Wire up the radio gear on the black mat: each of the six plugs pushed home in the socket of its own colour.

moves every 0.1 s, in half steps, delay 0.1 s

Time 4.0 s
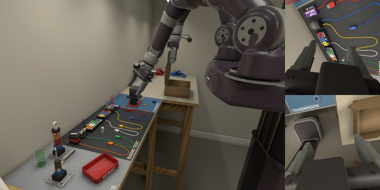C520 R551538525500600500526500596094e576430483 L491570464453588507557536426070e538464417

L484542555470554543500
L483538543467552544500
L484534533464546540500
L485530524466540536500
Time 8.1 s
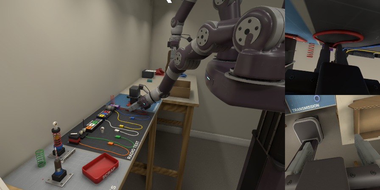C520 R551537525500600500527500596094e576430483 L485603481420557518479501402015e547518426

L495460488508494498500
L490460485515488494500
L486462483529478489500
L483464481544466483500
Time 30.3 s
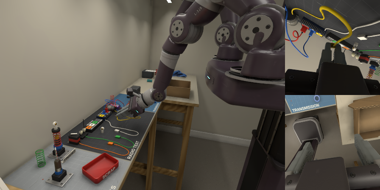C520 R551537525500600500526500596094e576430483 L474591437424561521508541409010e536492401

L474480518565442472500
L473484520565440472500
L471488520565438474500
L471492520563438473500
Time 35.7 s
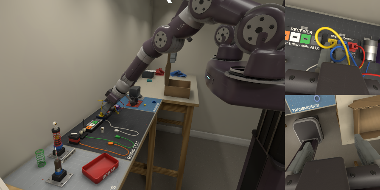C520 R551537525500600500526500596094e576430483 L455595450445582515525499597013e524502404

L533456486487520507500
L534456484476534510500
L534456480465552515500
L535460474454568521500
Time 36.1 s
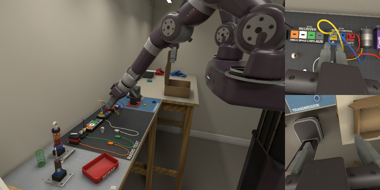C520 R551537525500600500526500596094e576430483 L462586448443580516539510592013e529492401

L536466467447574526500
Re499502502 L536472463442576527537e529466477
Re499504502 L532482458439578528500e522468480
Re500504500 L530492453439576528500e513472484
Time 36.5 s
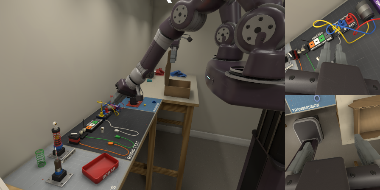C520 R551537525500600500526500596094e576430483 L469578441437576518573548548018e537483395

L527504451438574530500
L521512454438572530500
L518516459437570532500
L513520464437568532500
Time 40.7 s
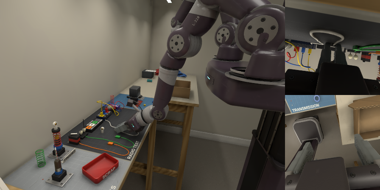C520 R551537525500600500526500596094e576430483 L475603423423557528467501406012e534504392

L498474499
L496466498505498498500
L492464498509492496500
L487464499521482491500
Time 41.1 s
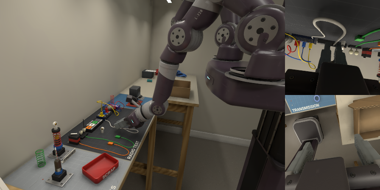C520 R551537525500600500526500596094e576430483 L474598423423557529468504405012e534500392

Re500498500 L484468500535470483500e488464500
L479470500547458476500
L477474501558448470500
L473478503563442468500
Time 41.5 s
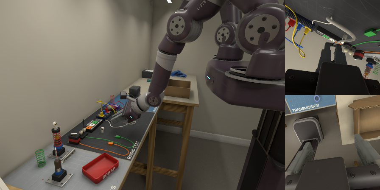C520 R551537525500600500526500596094e576430483 L470591424425561526496535407012e533492391

L471482502564440467500
L470486502563438468500
L467490502562436470500
L466496504562434470500
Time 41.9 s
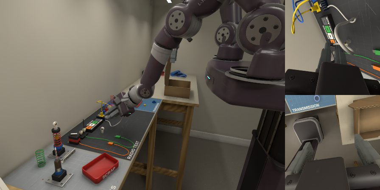C520 R551537525500600500526500596094e576430483 L463588425429567523546568443012e531489389

L465498506562434470500
L468504505559432471500
L469506503558430473500
L471510502557430472500
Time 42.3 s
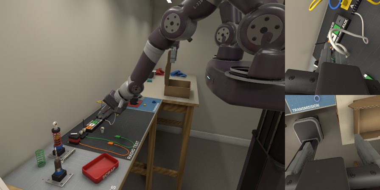C520 R551537525500600500526500596094e576430483 L455589427435573519576563518012e527492389

L474512502556430473500
L478514502555428475500
L483514502552428476500
L488512500546432478500
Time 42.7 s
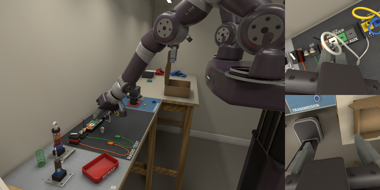C520 R551537525500600500526500596094e576430483 L449593428440579516558528577012e521495391

L491512500540440481500
L493510501531454485500
L496508498521470491500
L497506496511484497500
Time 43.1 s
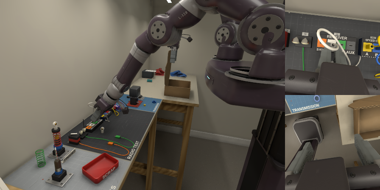C520 R551537525500600500526500596094e576430483 L447596428444582515528501596012e518496393

hold
L499500497
hold
hold
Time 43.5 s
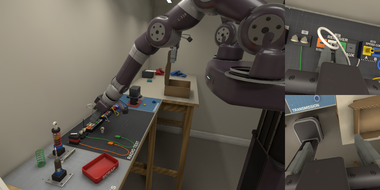C520 R551537525500600500526500596094e576430483 L447596428444582515525500597012e518497393

hold
L499500497501500498500
L496500498
L498502499
L501504498502502501500
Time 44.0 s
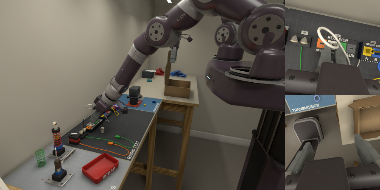C520 R551537525500600500526500596094e576430483 L446597428445582515525499597012e516497393

L501504498
L502504496
L502506496
L501504498
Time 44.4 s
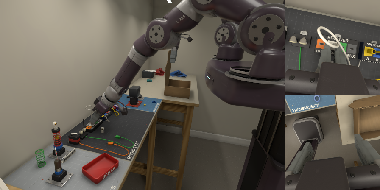C520 R551537525500600500526500596094e576430483 L446598428445582516526499597012e517499392

L501506498
L501508498
L501510498
L502514496
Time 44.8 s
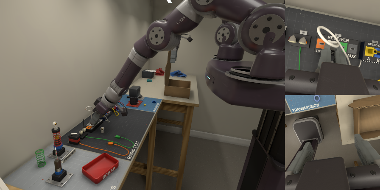C520 R551537525500600500526500596094e576430483 L446599428444582516526499597012e517500392

L505520496
L506526494
L506530494
L508532493
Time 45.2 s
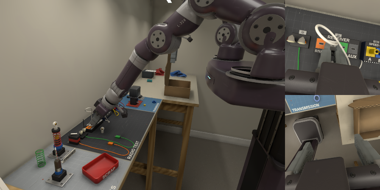C520 R551537525500600500526500596094e576430483 L446600428443580516526499597012e518503392

L509534491
L509532491
L508524493
L506512494496500491506
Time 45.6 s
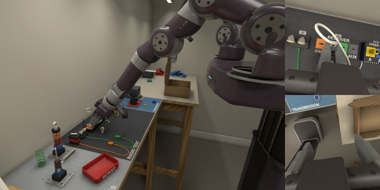C520 R552537525499600500526500596094e576430483 L446600428442579517526499597012e519505391

L505504496498500492500
L504498497
L504496497
hold
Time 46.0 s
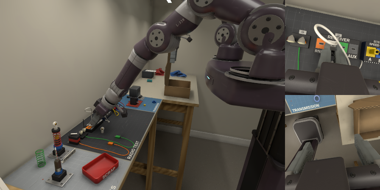C520 R551537525500600500526500596094e576430483 L446600428445582516526499597012e517501393

hold
hold
hold
hold
L504496497500500500510
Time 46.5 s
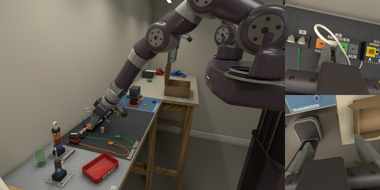C520 R551537525500600500527500596094e576430483 L446600428445582516526499597012e517501392

L504496497500500500503
L504494497
L506490497
R498498495500498500500 L513480493
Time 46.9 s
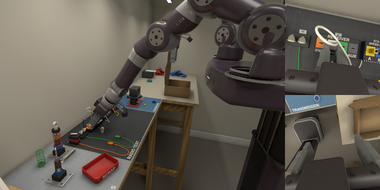C520 R551537525500600500527500596094e576430483 L447599428445582516526499597015e517500392

R496498486500494500500 L521470491
R492498473500488500500 L532456488
R486498458502480501500 L539444483
R478500440502470501500 L549434472497500496500
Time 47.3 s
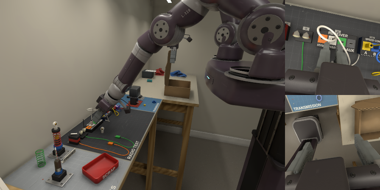C520 R550537522500600500522500598094e576430481 L451593427445582516526499597015e521494391

R471502425500462500500e493498483 L558424461495500493500e527402485
R462504411500454500500e487494457 L564420446491500491500e524388481
R455508395500446500500e483494452 L566418429489498487500e511434488
R451512386500442500500 L568426409485498482540
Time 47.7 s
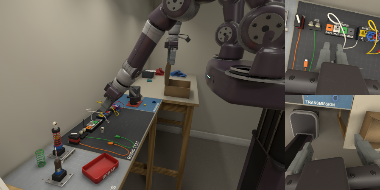C520 R542539504500600501488499599094e573427470 L464575417449585512526502597015e531469384

R449516385499440502500 L567432395484500480540
R446518386499438502476 L559444384483498477540
R446522386499438502500 L554454377481496476539
R445526388500438504500 L548462371478496477500
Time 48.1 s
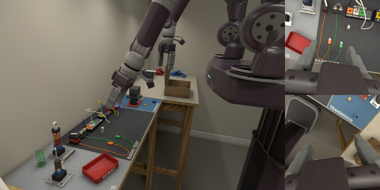C520 R532542483500600502450499587082e568428463 L476562397460591503526508596067e533452377

R444526390501438510500 L543468368478496477500
R444528390504438514500 L541476363480494478500
R444532390506440515500 L537480361480494478500
R441534390509440516500 L533484361480494478500
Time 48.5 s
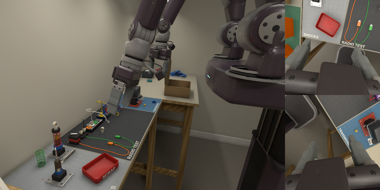C520 R518549457493600504414492550070e557433449 L486555365477597487526518595094e529436364

R438536393512438520500 L529488361483494481500
R438538393514438524500 L523492367485494485500
R440542397518440526500 L520494376488496489500
R440544401522442526500 L517496391490498492500
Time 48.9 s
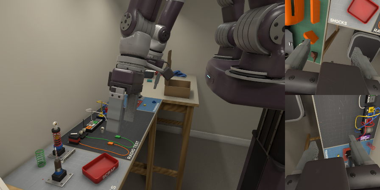C520 R504558434476597508403476504070e553444435 L491553336490597477525525594094e527434350

R440544406527442526500 L510498407
R441542413530442528500 L506500423
R443544421533444527500 L501500439
R449542431535446524500 L501500457
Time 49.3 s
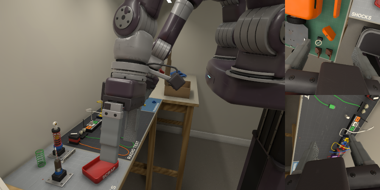C520 R493567416457589513414465462070e554459426 L492553318492596475525526593094e526435342

R455540441539448524500 L501498473
R459540450541450525500 L501498485
R463538459542454523500
R469534469543458521500 L504498502498498499500
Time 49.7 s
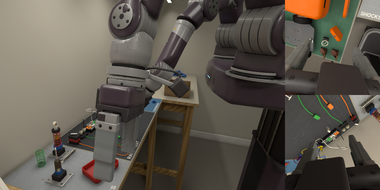C520 R482577403438576517443471423070e553477416 L492554311492596474525527593094e526436338

R473532478541464518500 L504498502
R480530487535472515500
R486524492527478513500
R492516498520484509500
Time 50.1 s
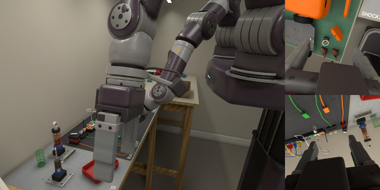C520 R476584397425563520469492405070e551492410 L492554311493596474525527593094e526436338

R496510503514490508500
R499504502507494504500
hold
hold
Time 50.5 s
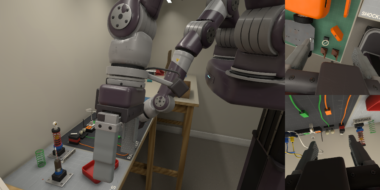C520 R474587397420557520477502403070e551497409 L492554311493596474525527593094e526436338

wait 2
R503498504 L503498504
R502498505 L504496505
R502498505 L504496505
hold
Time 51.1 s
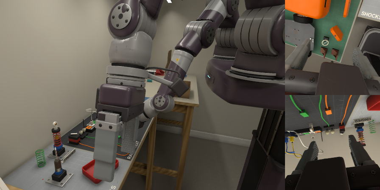C520 R474587397420557520477502403070e551497410 L492553311493596473525527593094e526436338

hold
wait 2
Re490494490
Re482488483
Re482488483
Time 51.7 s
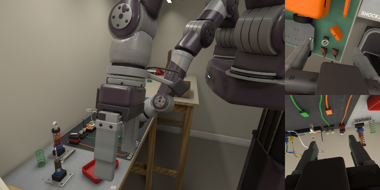C520 R474587397420557520477502403070e550496409 L492553312493596474525527593094e526436338

R504504502500500500460e483494486
R500516500500500500460
R500530500500500500460
R499540502498500499482
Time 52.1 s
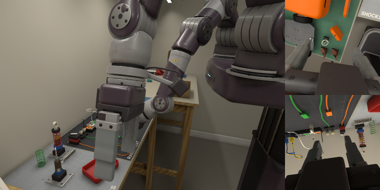C520 R474589397420557520477502403037e546496406 L492553312493596474525527593094e526436338

R499542502
R500542500
R503540499
R503532499
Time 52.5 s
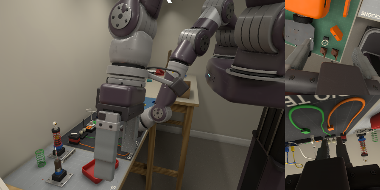C520 R473599397420557520477501403019e546505406 L492553312493596473525527593094e526436338

R504524502
R502516501
R504512502
hold
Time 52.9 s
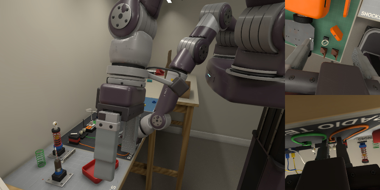C520 R473604397420557520477501403019e546511406 L492553312493596474525527593094e526436338

hold
R504508502499500497481
hold
hold
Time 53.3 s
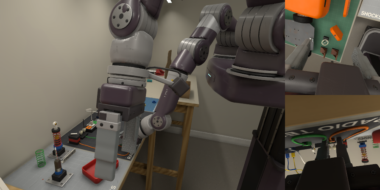C520 R473604397420556520477502403012e546512406 L492553312493596474525527593094e526436338

hold
hold
R502504501
R501498503
R500486504
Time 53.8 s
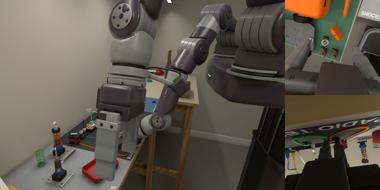C520 R473604397420557520477502403012e546511406 L492553312493596474525527593094e526436338

R499472506
R495460509495504502500
R491458513487508502500
R486462517473520503500
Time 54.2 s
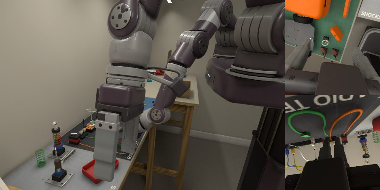C520 R472598398420557519475498403012e545506407 L492553311493596474525527593094e526436338

R482464520457532504500
R479468522443542505500
R477474526434552507500
R476478528430558507500
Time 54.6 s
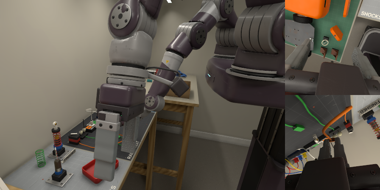C520 R467591403423561519452464420012e544498412 L492553312493596474525527593094e526436338

R475482529428560506500
R474486531430562507500
R472488530432564508500
R472494530433564506500
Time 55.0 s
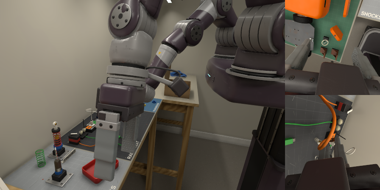C520 R461588409429567519430432479012e542496418 L492553312493596474525527593094e526436338

R470496529433564506500
R471500528434566507500
R471502528437568507500
R474506527437568507500
